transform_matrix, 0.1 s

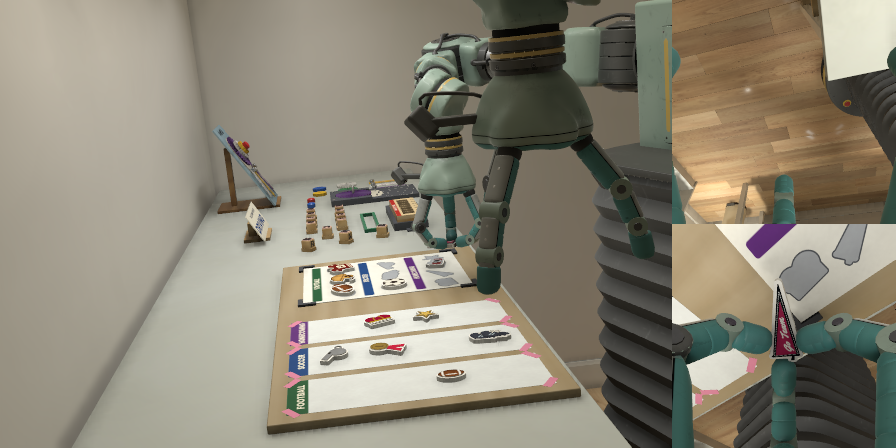R 330 -314 901, 0 1 -100, -100 -7 -1, 18, tips 0 -18 132, 16 9 132, -14 8 131. L 530 274 1057, 0 0 -100, 0 -100 0, 142, tips 0 82 147, 71 -41 147, -71 -41 147. Base. Camera 893 867 1251, -29 -93 -22, -94 32 -11
right matrix: 0.069 -0.998 0.005 0.330 -0.998 -0.069 0.007 -0.314 -0.007 -0.005 -1.000 0.901; gripper: 0.018; thumb: 0.000 -0.018 0.132; index: 0.016 0.009 0.132; middle: -0.014 0.008 0.131
left matrix: 1.000 0.000 -0.002 0.530 0.000 -1.000 -0.001 0.274 -0.002 0.001 -1.000 1.057; gripper: 0.142; thumb: 0.000 0.082 0.147; index: 0.071 -0.041 0.147; middle: -0.071 -0.041 0.147
base: 0.000 0.000 0.000

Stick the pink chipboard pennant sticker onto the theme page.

right matrix: -0.145 -0.989 0.001 0.315 -0.989 0.145 -0.001 -0.373 0.001 -0.001 -1.000 0.902; gripper: 0.004; thumb: 0.000 -0.015 0.130; index: 0.011 0.004 0.129; middle: -0.011 0.007 0.130
